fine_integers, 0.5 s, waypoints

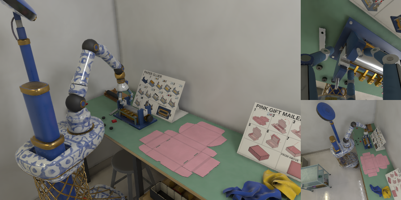R 511 14 107, 0 -7 -100, -26 -96 7, 73, tips 0 -51 147, 36 21 147, -36 21 147. Base. Camera -823 -1084 915, 76 49 -43, 52 -85 -6
51131,1365,10707,30433,-4030,205,7339,0,-5094,14661,3620,2059,14697,-3599,2068,14681,0,0,0

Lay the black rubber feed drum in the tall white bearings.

51375,1694,15022,30466,-3766,222,7196,0,-4405,14654,3805,2177,14683,-3798,2176,14666,2,1,-1
